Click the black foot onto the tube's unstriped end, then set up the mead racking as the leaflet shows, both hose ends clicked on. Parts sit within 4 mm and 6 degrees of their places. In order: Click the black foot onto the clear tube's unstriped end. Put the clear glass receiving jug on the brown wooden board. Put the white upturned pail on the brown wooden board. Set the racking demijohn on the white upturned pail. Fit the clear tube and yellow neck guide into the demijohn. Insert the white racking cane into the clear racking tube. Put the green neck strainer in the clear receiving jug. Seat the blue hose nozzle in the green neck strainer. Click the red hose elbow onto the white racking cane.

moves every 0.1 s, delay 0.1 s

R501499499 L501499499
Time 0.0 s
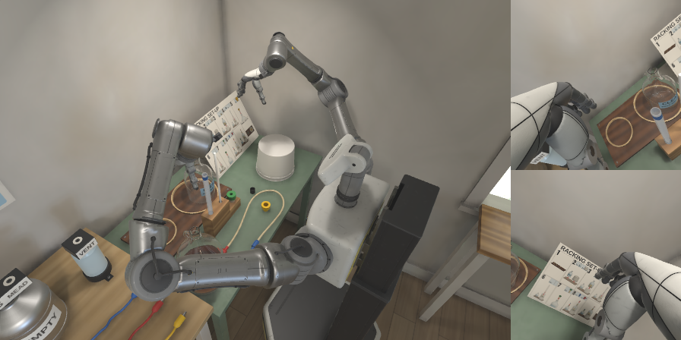C543 R497664546500600500419500558104t509490633i525612635m507613635r489613631e587661552 L443666428500600500581500442103t509510633i525388635m506387635r489387631e445650335

R501498499 L501498499
R501495499e498497500 L501495499e499497501
R501491499e498492500 L501491499e499492501
R501486499e499488500 L501487499e499488501
R501483499e499484500 L501483499e499484501
R501479499e498481500 L501479500e499481502
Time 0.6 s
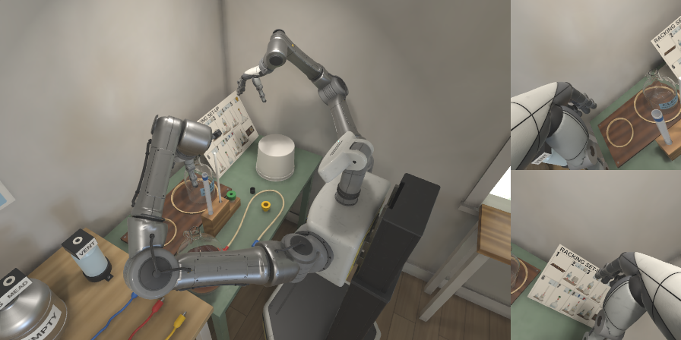C543 R497661546500600500419500558104t509490633i525612635m507613635r489613631e587658552 L443663428500600500581500442103t509510633i525388635m506387635r489387631e445647335

R501476499e497479500 L501476500e499479503
R501473499e496477499 L501473499e499478503
R501473499e497477499 L501473499e499478502
R501477499e498479500 L501477499e499479502
R501478499e498479500 L501478499e499479501
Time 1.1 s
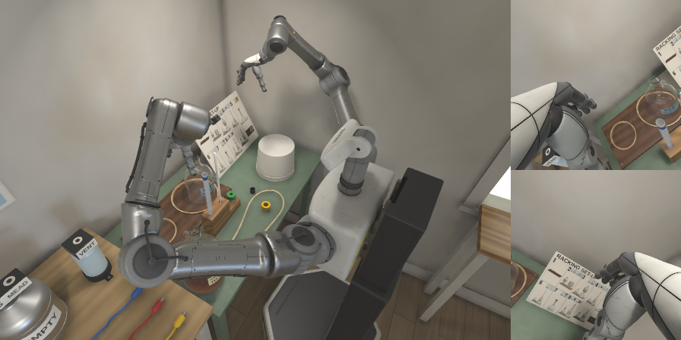C543 R497648546500600500419500558104t509490633i525612635m507613635r489613631e586646551 L443650428500600500581500442103t509510633i525388635m506387635r489387631e445635336

R501478500e498479500 L501478499e499479501
R501477499e498479500 L501477499e499479501
R501477499e498479500 L501477499e499479502
R501478499e498479500 L501478499e499479501
R501478499e498479500 L501478499e499479501
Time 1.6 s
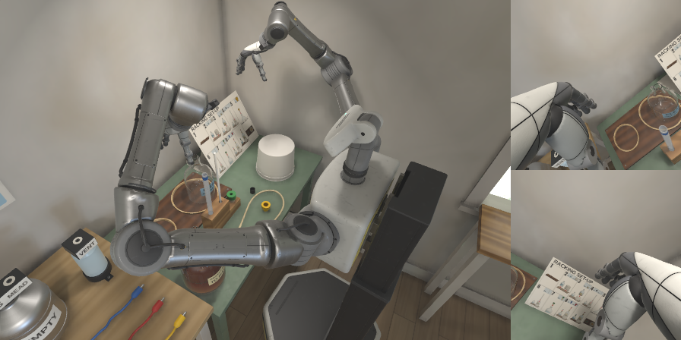C543 R497636546500600500419500558104t509490633i525612635m507613635r489613631e586635551 L443639428500600500581500442103t509510633i525388635m506387635r489387631e445624336

R501477499e498479500 L501477500e499479502
R501477499e498479500 L501478500e499479502
R501477499e498479500 L501478499e499479501
R501478499e498479500 L501478499e499479501
R501478499e498479500 L501477499e499479502
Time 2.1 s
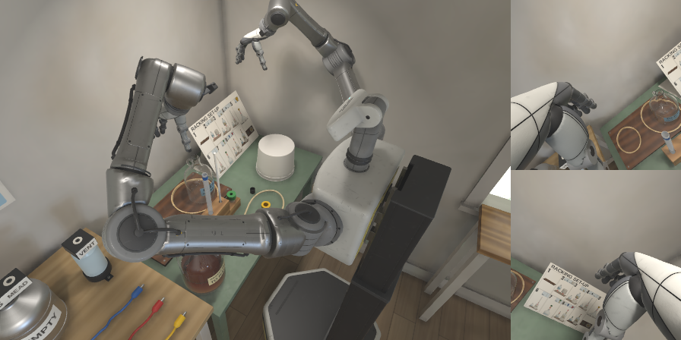C543 R497625546500600500419500558104t509490633i525612635m507613635r489613631e586623551 L443627428500600500581500442103t509510633i525388635m506387635r489387631e445612336

R501479499e498480500 L501478499e499480501
R501478499e498480500 L501478499e499480501
R501479499e498480500 L501479499e499480501
R501478499e498479500 L501479499e499480502
R501478499e498480500 L501479499e499480502
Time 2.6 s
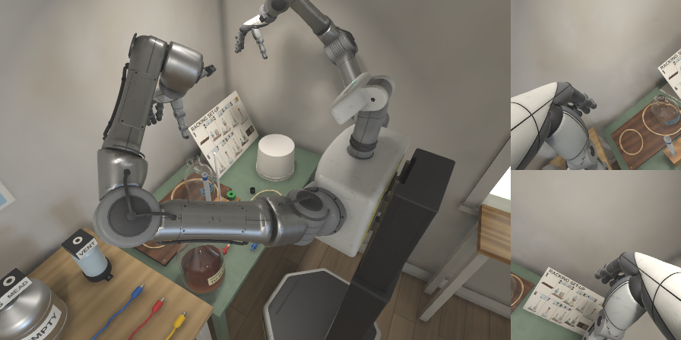C543 R497614546500600500419500558104t509490633i525612635m507613635r489613631e586612551 L443616428500600500581500442103t509510633i525388635m506387635r489387631e446601336

R501478499e498480500 L501478499e499480502
R501477499e498480500 L501477499e499479502
R501477499e498479500 L501477499e499479502
R501478499e498479500 L502478499e499479502
R501478499e498480500 L502479499e499480502
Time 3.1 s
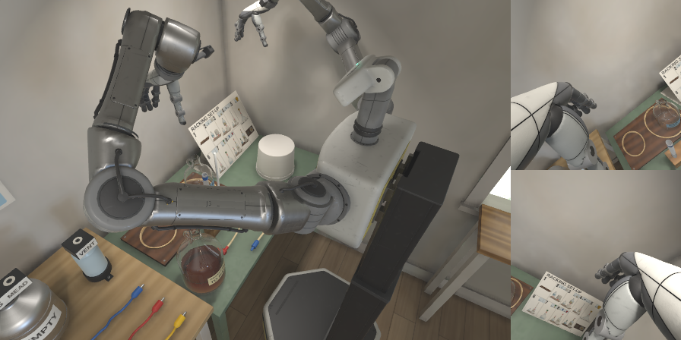C543 R497602546500600500419500558104t509490633i525612635m507613635r489613631e586600551 L443604428500600500581500442103t509510633i525388635m506387635r489387631e445589336

R501479499e498481500 L501479499e499481501
R501479499e498481500 L501479499e499481502
R501481499e498482500 L501481499e499481501
R502483499e499483501 L501484499e499482500
R502487499e500487501 L501487499e499485500
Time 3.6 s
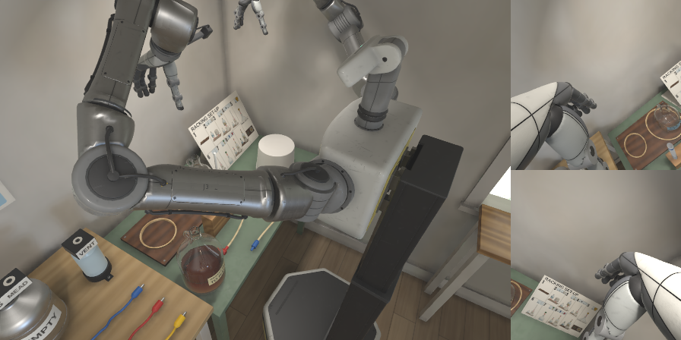C543 R497591546500600500419500558104t509490633i525612635m507613635r489613631e586589551 L443594428500600500581500442103t509510633i525388635m506387635r489387631e446578336

R501492499e499492501 L501492499e499491501
L501496499
hold
hold
hold
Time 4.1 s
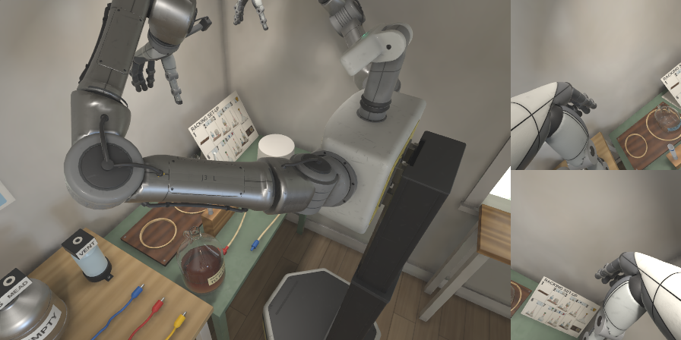C543 R497588546500600500419500558104t509490633i525612635m507613635r489613631e587585552 L443591428500600500581500442103t509510633i525388635m506387635r489387631e445574335

R502498499
B500500499
B497503489
B493508472
B489512456
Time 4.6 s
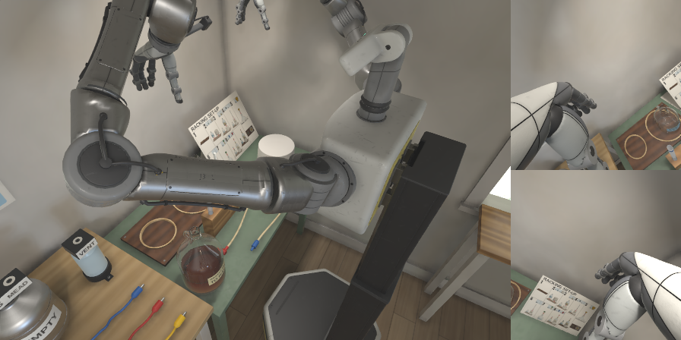C543 R500588547501600500420501560104t509490633i525612635m507613635r489613631e589585551 L444591430500600500580500440103t509510633i525388635m506387635r489387631e445574336

B487515446
B486515444
B488513451
B492509465
B496505483
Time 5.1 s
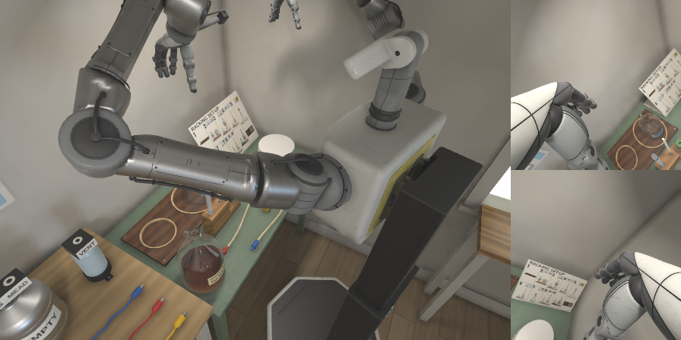C543 R530588549500600500432500574104t509490633i525612635m507613635r489613631e617585538 L453590444500600500568500426103t509510633i525388635m506387635r489387631e436574352

hold
hold
hold
hold
R498498487497499500500 L504502500503498498500t500498501i500502501m500502500r500502500
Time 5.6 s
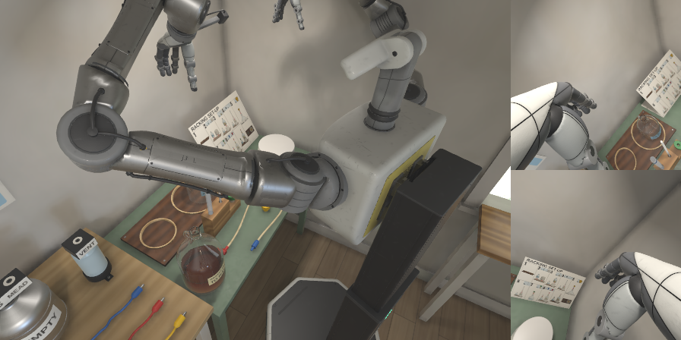C543 R532588550500600500434500575104t509490633i525612635m507613635r489613631e621585535 L453591446500600500566500425103t509510633i525388635m506387635r489387631e435574355

R492499475493498501500 L505506505506495494500t501495501i500505501m500505500r500505500
R484499463489497501500e485495500 L506512511509492490500t501492500i500508500m500508500r500508500
R481499454485496500500e481492499 L509517516513489486500t502491500i500508499m500510500r500510500
R480498449483496500500e479492499 L513522520517486481500t502490500m500511500r500511500
R481498447483496500500e479494499 L517524522519485477500t502490500i500506499m500511500r500511500
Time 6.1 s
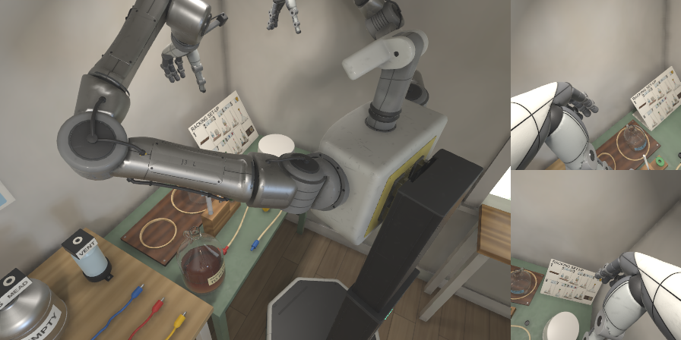C543 R525588532500598482430513570104t509490633i525612635m507613635r489613631e615583535 L457596453516597517576499435085t510500634i525399636m506398635r489397631e434577354

R483497446483496500500e476497499 L521523523520486474500t502490500i500507500m500511500r500511500
R484497446482496500500 L523522523519487473500t502489500i500510500m500511500r500510500
R484497446482496499500 L524520523517488471500t501496500i500510500m500505500r500505500
R486497447482496498500 L525518522516489469500t501496500i500506500m500505500r500505500
R489495446481497497500 L526516518514491468500t500497500i500505500
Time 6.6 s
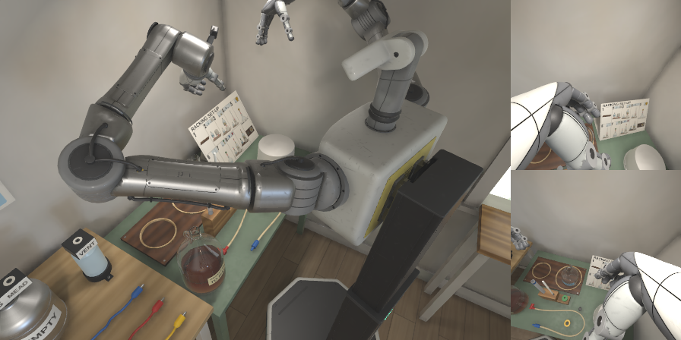C543 R516587503504588453426534558104t509490633i525612635m507613635r489613631e603582535 L470607467549570553585477452058t512487634i525411635m506412635r489411631e430589353

R491494445480498496500 L528514515513493467500t500501500i500500501m500501500
R494492444480498495500 L528511512511494467500t501488499i500508499m500503499
R496491445480498493500 L527509509510495466500t500499500i500501500m500501500e496528501
R498490445480499491500 L526506507508495466500t500494500i500503500m500503500
R500489445479499490500 L525504505507496465500t499504500i500498500m500499500
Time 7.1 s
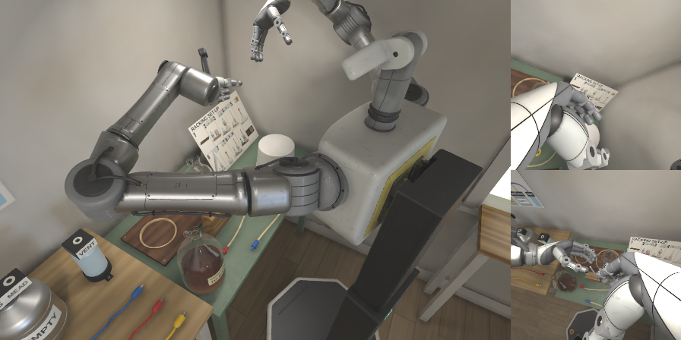C543 R512582473514566426429558539104t509490633i525612635m507613635r489613631e587585533 L484612475569520570565440453048t514480634i525417635m506416635r489414631e428603353

R502487446478500488500 L522503502506498465500i500499500m500499500
R503486447477501486500 L520502500505498465500
R503484447477503483500 L518501499504499465500
R503482449476504480500 L517500497503500465500
R503480453475506478500 L514499496503500465500
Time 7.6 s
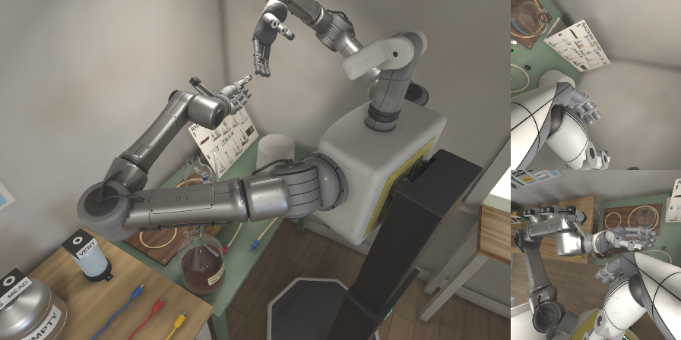C543 R513574444523528407449585513104t509490633i525612635m507613635r489613631e572590529 L494611476562470572519416449051t513483634i525415635m506415635r489414631e427620354

R501479457475507476500 L512498495502500465500
R499479464476508475500 L509498494501501465500e507536499
R496479471476510474500 L507498493501502465500e508536497
R494480478477511473500 L505499493501502465500e513549499
R491482484478511473500 L503499493500503466500e520561501
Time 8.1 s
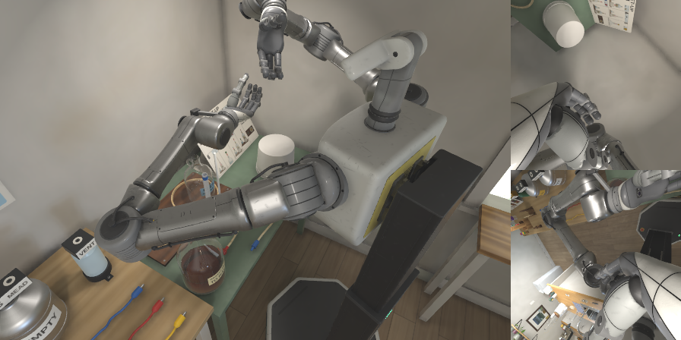C543 R511561424510478403490597477104t509490633i525612635m507613635r489613631e562597525 L496609473532437571464423447052t513483634i525415635m506415635r489414631e430638353

R487485491479511473500 L501499492500503466500e529571502
R484487496480512473500 L499499491500503465500e538574504
R482489501480513472500 L497501490500503465500e541567502
R481491506480513473500 L495502491500504466500e544560501
R479495512480513473500 L493503490500504465500e543551500
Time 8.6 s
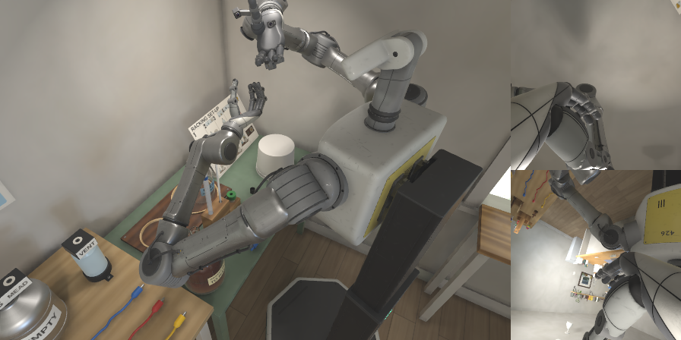C543 R500552422471449419526577442104t509490633i525612635m507613635r489613631e560604526 L492609468492430571422460451052t513483634i525415635m506415635r489414631e445672353

R477498516481514473500 L491504490501504465500e539541497
R476501521481515473500 L489506490501504465500e538535495
R476504525481515474500 L488508490501505466500e540532495
R477508530480515474500 L488509489501505466500e545533496
R478513534480515474500 L487511489501505466500e547531497
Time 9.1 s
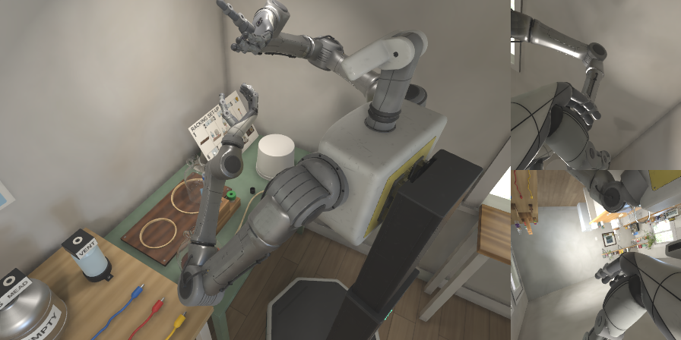C543 R485553433429451450536536414104t509490633i525612635m507613635r489613631e566608529 L484614463457447573410516460052t513483634i525415635m506415635r489414631e465692349

R480516537481516475500 L486513489502505466500e549529497
R482519540481516476500 L486514489503505466500e548524497
R485522542481517477500 L486516488503505466500
R487525543482517477500 L486518488504505466500
R491527543482516478500 L486520487504505466500
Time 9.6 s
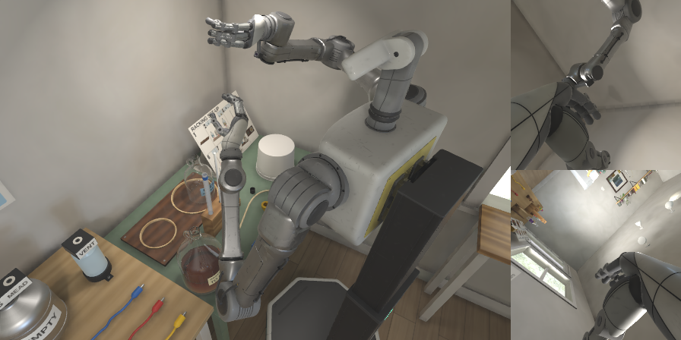C543 R473564455403479488515489402104t509490633i525612635m507613635r489613631e579610534 L474623457441478578434569470052t513483634i525415635m506415635r489414631e489705346

R494528543482516479500 L486522487505505466500
R497530543483516480500 L487523487506505466500
R500530543484516481500 L488524486506505466500
R504531542484516482500 L489525485507505466500
R507532541485516483500 L489526485507504466500
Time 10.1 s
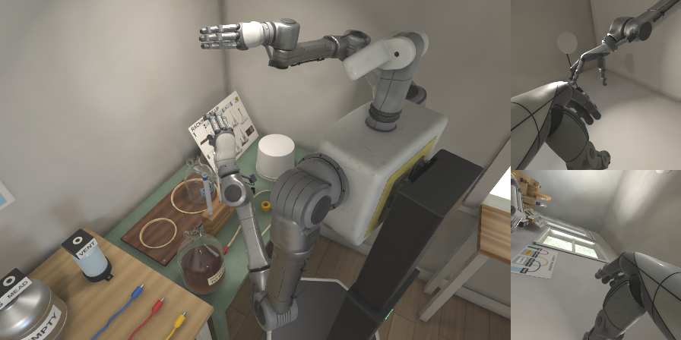C543 R471582480403517517478460411104t509490633i525612635m507613635r489613631e594607538 L467637450445507583486597483052t513483634i525415635m506415635r489414631e515711343

R510533539485516483500 L490527485508504467500
R512533538485516483500 L491528484509504467500
R515534537485515484500 L492529483510503467500
R518534536485515484500 L494529483511503467500
R521534534485516484500 L495529482512503468500
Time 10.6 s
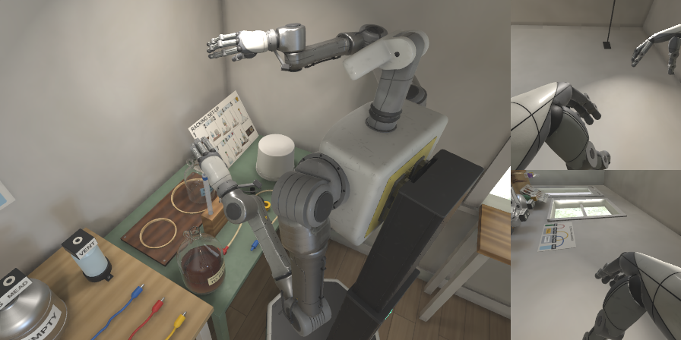C543 R477602502420551532442450436104t509490633i525612635m507613635r489613631e608602539 L462653442462521590545589498052t513483634i525415635m506415635r489414631e537711340

R523533533485516484500 L496529481513502468500e536492498
R526533531486516485500 L498529480514501468500e534491497
R529532529486516485500 L499529480515501469500e529490494
R532532528485516485500 L499529480515501469500e524489490
R534531526485516485500 L499529480516500470500e519489488
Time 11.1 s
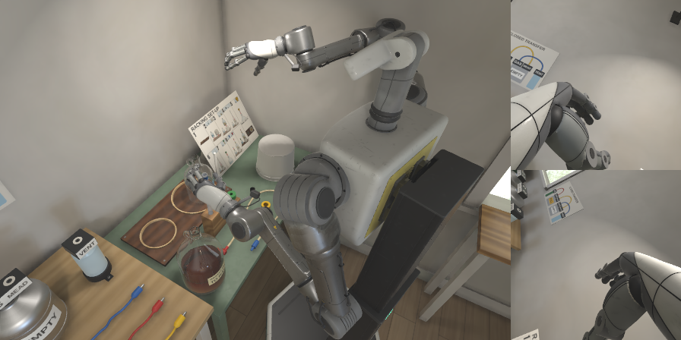C543 R492621520448579533415456470104t509490633i525612635m507613635r489613631e622597538 L461668433477514596587547514052t513483634i525415635m506415635r489414631e556706337

R536530523485516485500 L500526481514500473500e515491487
R539529520485517485500 L501522484512500476500e510492487
R541527518485517485500 L501516488509500482500e505494489
R542527517485517485500 L500510492506499489500e502496492
R542526515485516486500e520496493 L500504495503499495500e499499496
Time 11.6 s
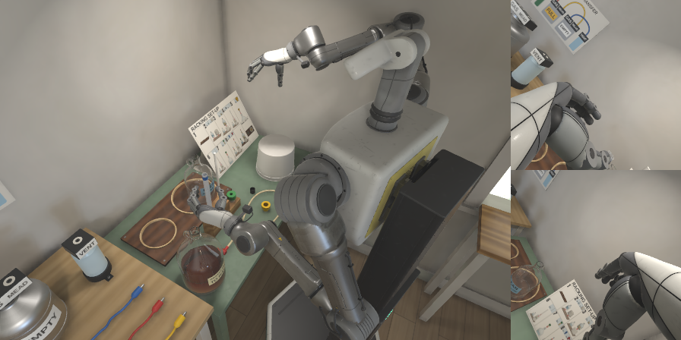C543 R514638531480596518403478508104t509490633i525612635m507613635r489613631e635591534 L462679425481501598598503519052t513483634i525415635m506415635r489414631e563701330

R540522512486515487500 L500501498e499500499
R531517509489512490500 Le499501500
R521510505493508493500
R510505502497504496500
hold
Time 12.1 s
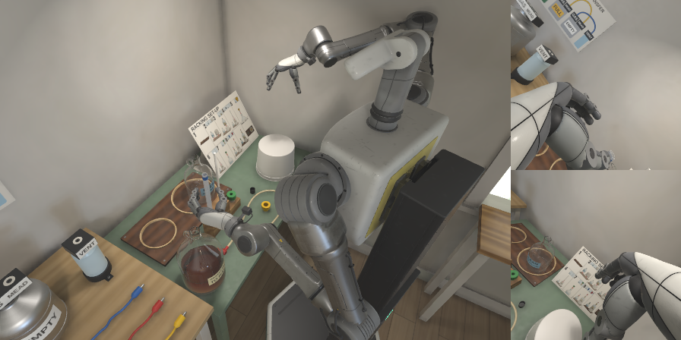C543 R531648536499600500405499532104t509490633i525612635m507613635r489613631e644589530 L462680424480500598598500520052t513483634i525415635m506415635r489414631e563700329

R499499498
hold
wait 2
R500498498 L500499498
R500498497 L500499497
hold
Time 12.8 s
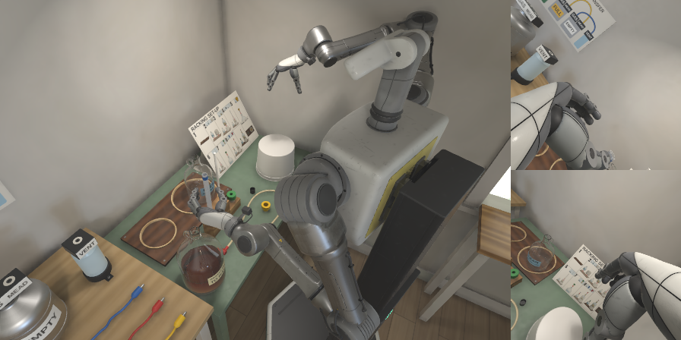C543 R531648536500600500405500532104t509490633i525612635m507613635r489613631e644589530 L462680424480500598598501520052t513483634i525415635m506415635r489414631e563700329

hold
hold
L498506505500502500500
L495513513500504500500
L491522521501505499500
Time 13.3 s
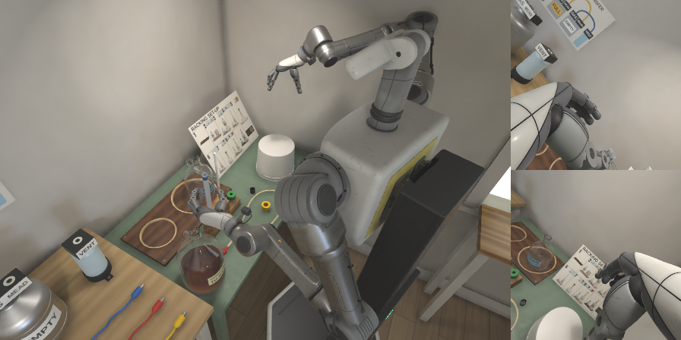C543 R532648536499600500405499532104t509490633i525612635m507613635r489613631e644589530 L461682426482500598598501518052t513483634i525415635m506415635r489414631e563701329

L489528526501506499500
L490532525500506500500
L492533520499505500500
L495528513
L497521508500502499500
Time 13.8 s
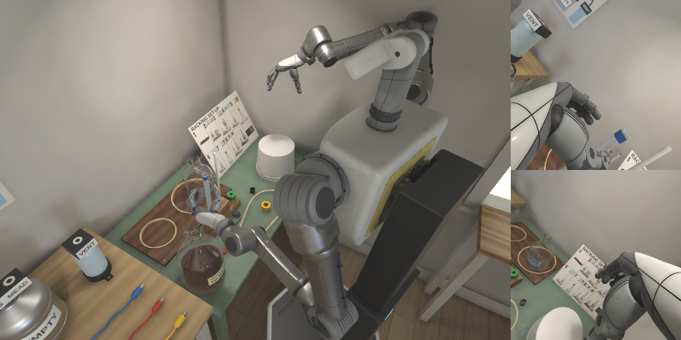C543 R531648536500600500405500532104t509490633i525612635m507613635r489613631e644589530 L457697438492500600600500508052t513483634i525415635m506415635r489414631e553706335

L499511503
L499504500
hold
hold
L500499509t500498500i500502500m500501500r500502500
L499499520t501495500i500505500m500505500r500505500
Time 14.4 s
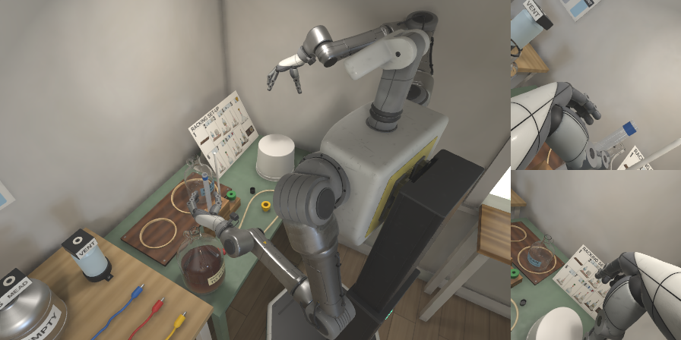C543 R531648536500600500405499532104t509490633i525612635m507613635r489613631e644589530 L456702440493500600600499507052t513483634i525415635m506415635r489414631e552707337

L498499525499500501500r500505500
L498500523t501496500i500505500m500505500r500505500
L499500514t500497500i500505500m500505500r500505500
Lt500497500i500505500m500505500r500505500
Lt500497500i500505500m500505500r500505500
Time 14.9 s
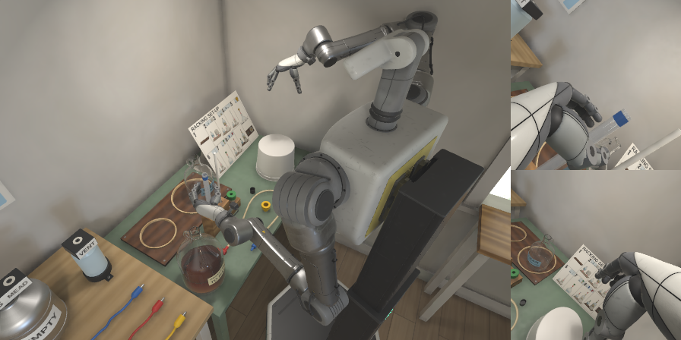C543 R531648536500600500405500532104t509490633i525612635m507613635r489613631e644589530 L455702451493500600600500507039t514478634i525422635m506422635r489421631e550709347

Lt500497500i500505500m500505500r500505500
Lt500497500i500505500m500505500r500505500
Lt500497500i500505500m500505500r500505500
L500499499t501497500i500505500m500505500r500505500
Lt501497500i500505500m500505500r500505500
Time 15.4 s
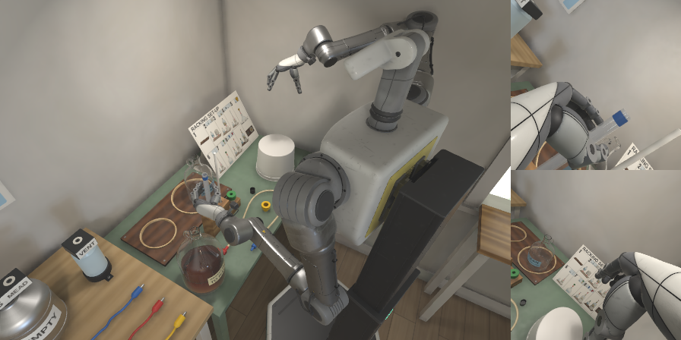C543 R531648536500600500405499532104t509490633i525612635m507613635r489613631e644589530 L456702451493501600600500507027t515474634i525430635m506430635r489429631e550709347

Lt501496500i500505500m500505500r500505500
Li500505500m500505500r500505500
Lt501496501i500505500m500505500r500505500
Lt500499501i500501500m500500499r500501500
Lt500494499i499504499m500501499r500502499
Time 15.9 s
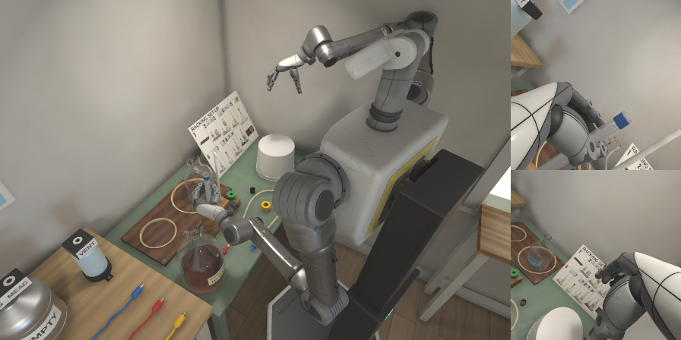C543 R531648536500600500405499532104t509490633i525612635m507613635r489613631e644589530 L456702451493501600600500507017t515470634i525437636m506436636r489436632e550709347

Lt501486496i499507497m500503498r500503499
Lt502481494i499510496m500506498
Lt501483494r500504499
Lt503482494i498512496m500507498r500499499
Li498509497r500497499
Lr499496499
Lr499498500
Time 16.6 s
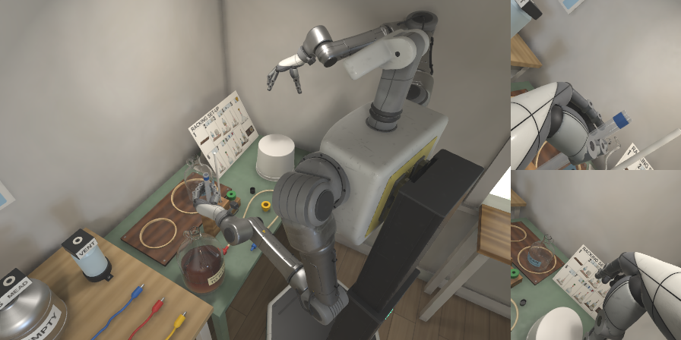C543 R531648536500600500405500532104t509490633i525612635m507613635r489613631e645589530 L456702451493501600600500507013t516467634i525438636m507437635r489435631e550709347

Li499510497r500501500
Lm499507497
hold
hold
hold
hold
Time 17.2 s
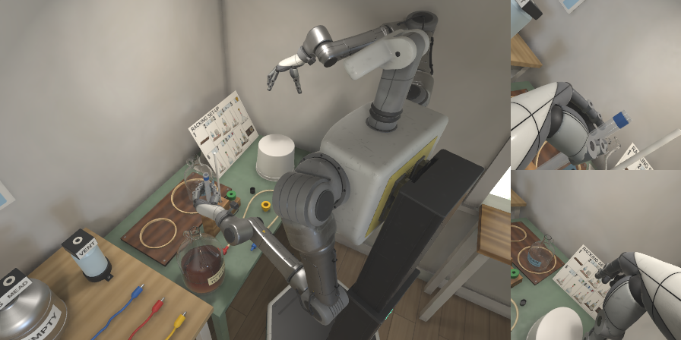C543 R531648536500600500405499532104t509490633i525612635m507613635r489613631e644589530 L456702451493501600600500507013t516467634i526438636m506437636r489434631e550709347

R493496496500501497500t500503501i500497501m500496500r500497500 L500486498e491501495
R485495493500503493500t501505501i500495501m500495500r500495500 L500471498e483502488
R471498488501504490500m500495500r500495500 L499460498e476503486
R462506484503503490500t501504500i500497500m500495500r500495500 L499455498e471503486
R461519482505501497500t501503499i500497499m500495500r500495500 L499453499e466503489
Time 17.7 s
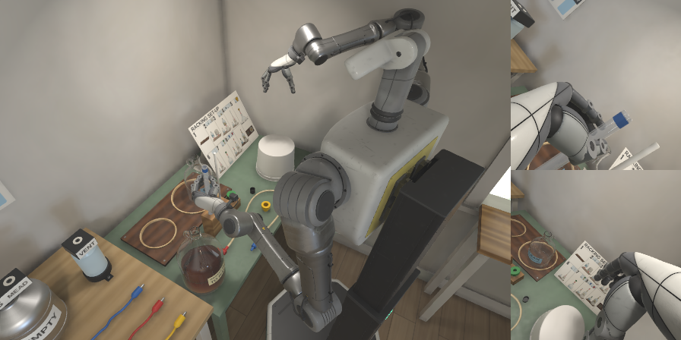C543 R524648533510599500407509536096t509495634i525607636m506607635r489608631e634588533 L456689451493501600600500507013t516467634i526438636m506437636r489434631e544710343

R467529481506498505500t501503500m500495500r500495500 L501453500e462502491
R473532475503496508500t501504500i500497500m500495500r500495500 L506453502501501501500e454501491
R475528468500497508500t501505500i500495500m500495500r500495500 L512457505501503501500e456500496
R475523463498498506500i500495500m500495500r500495500 L524476514501507500500e476500503
R476518461496498504500t501504500i500496500m500495500r500495500 L536498524501511500500e495501506
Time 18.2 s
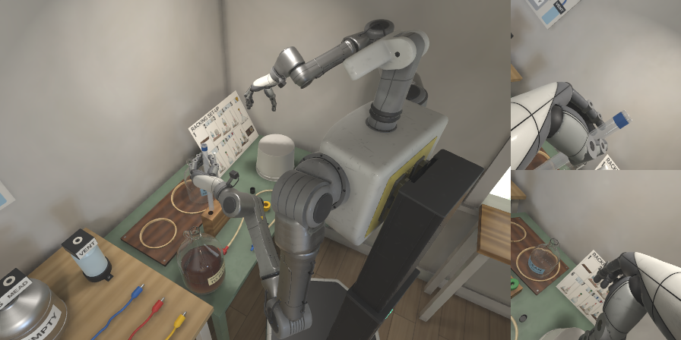C543 R506662521503600505406501534082t511502634i525601636m506599635r489600631e614598538 L459666453495500600600500505013t516467634i526438636m506437636r489434631e524711338

R482512467496499502500t501505500i500495500m500495500r500495500 L543509529502512501500e496500503
R489508475496500502500t501505500i500495500m500495500r500495500 L545512530501513501500e494500503
R494503486t501505500i500495500m500495500r500495500 L544516530500514500500e497501506
Rt501505500i500495500m500495500r500495500 L542521530499513500500e498502509
R501499500500499500500t501505500i500495500m500495500r500495500 L538527530497512501500
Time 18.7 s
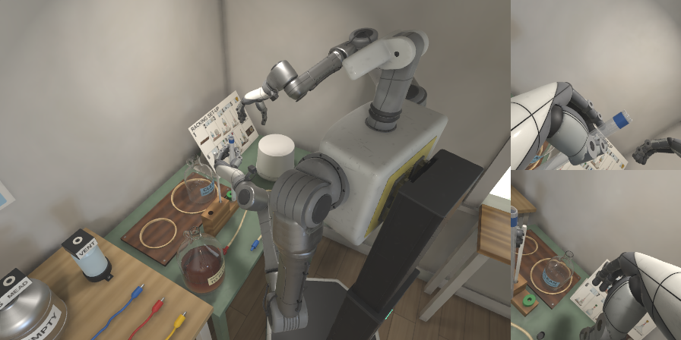C543 R499667508500600500405500533068t512509634i525593635m506591635r489592631e603606539 L482672469517499599599500483013t516467634i526438636m506437636r489434631e523711340

Rt501505500i500495500m500495500r500495500 L533532530495512501500
R500499499t501505500i500495500m500495500r500495500 L526536532494513501500
Rt501504500i500495500m500495500r500495500 L519535535494514501500
Rt501504500i500495500m500495500r500495500 L510522541498516500500
Rt501504500i500495500m500495500r500495500 L504507547501518499500
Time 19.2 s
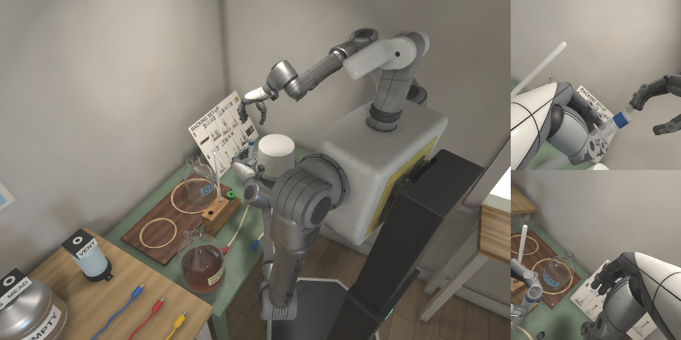C543 R499667508500600500405500532052t513516634i525585635m506584635r489584631e603606539 L497689487539507592592500461013t516467634i526438636m506437636r489434631e517712348

Rt501504500i500495500m500495500r500495500 L499497549503518499500
R501499499t501504500i500495500m500495500r500495500 L497496543504516499500
Rt501503500i500495500m500495500r500495500 L497505526503511499500
Rt501504501i500495500m500495500r500495500 L499514510
Ri500495500m500495500r500495500 L500512500
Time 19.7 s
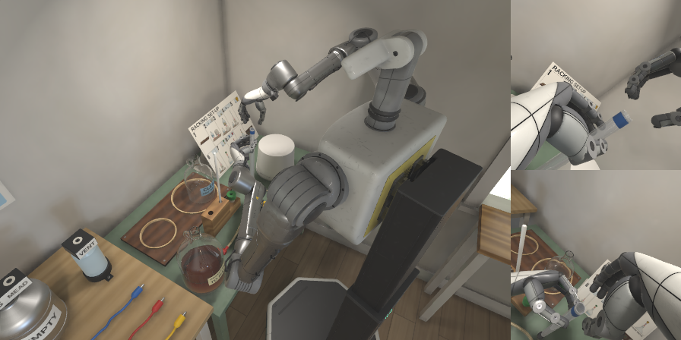C543 R499667508500600500405500532039t514521634i525577635m506576635r489576631e603606539 L497691507561501579579501439013t516467634i526438636m506437636r489434631e493708366

Rt501504500i500495500m500495500r500495500
Rt501505500i500495500m500495500r500495500
Rt501506500i500495500m500495500r500495500
Ri500495500m500495500r500495500
Rt501505500i500495500m500495500r500495500
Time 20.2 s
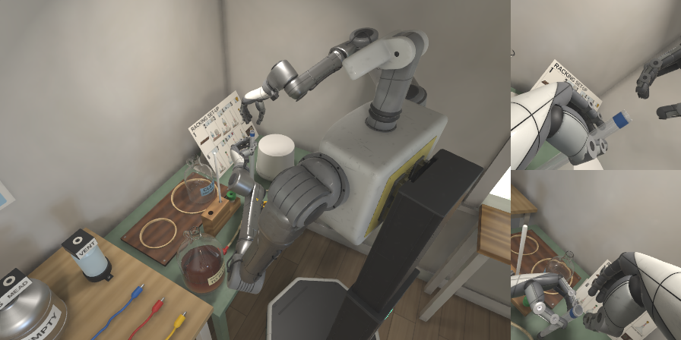C543 R499667508500600500405500532024t515529634i525569636m506568635r489568631e603606539 L497693507561502579579501439013t516467634i526438636m506437636r489434631e494708366

Rt501505500i500495500m500495500r500495500
Rt501505500i500494500m500495500r500495500
Rt501505500i500494500m500495500r500495500 L500499499500500499500
Rt501505500i500494500m500495500r500495500
Rt501505500i500494500m500495500r500495500
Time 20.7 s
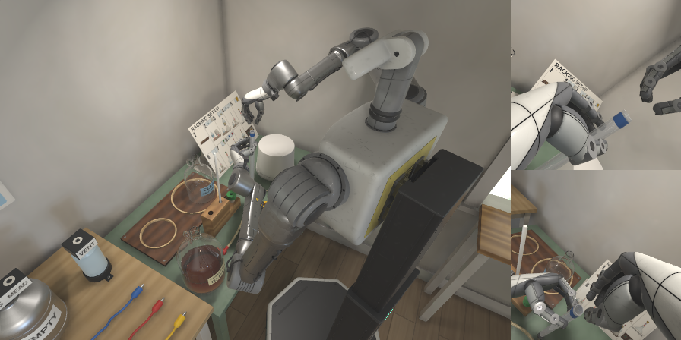C543 R499667508500600500405500532008t516536634i525561636m506560636r489560631e603606539 L497693507561501579579500439013t516467634i526438636m506437636r489434631e494708366

Rt501505500i500495500m500496500r500496500
Rt501505500
Rt501505500 L501500500
Rt501505500 L500502501499500499500
Rt501508498i499495498m500497499 L500502501498500499500
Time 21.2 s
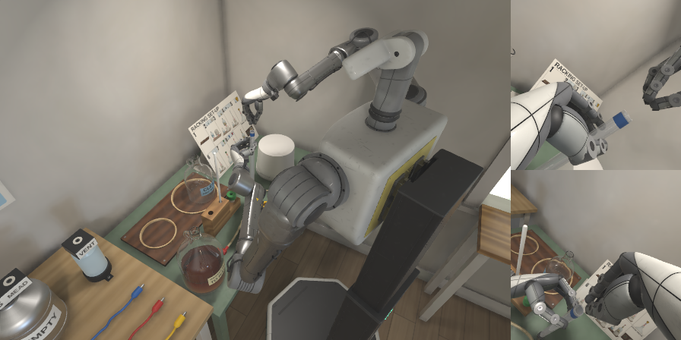C543 R499667508500600500405500532000t517543635i525556636m506555636r489555631e603606539 L497694507561501579579500439013t516467634i526438636m506437636r489434631e494708366

Rt503524489i497485493m500493496
Rt502520492i497488495m500494497
Rt501514494i497491496m500496498
Rt501505498i498495498m500499500
Rt500499499i500498499m500501500 L500501498
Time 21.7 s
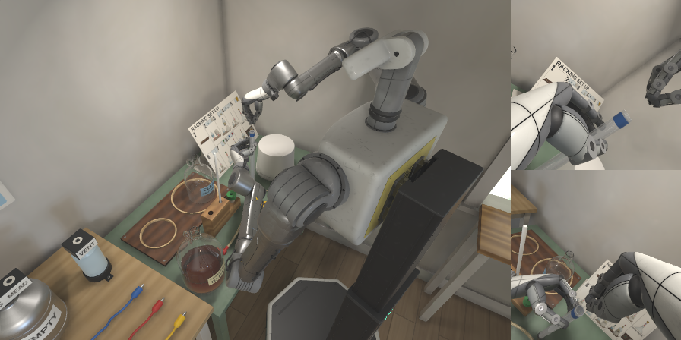C543 R499667508500600500405500532000t518547634i524556636m507553635r489555631e603606539 L497694508561502579579498439013t516467634i526438636m506437636r489434631e494708367

L500503498
L500505498
L500506498
L500504499
Rm500499500
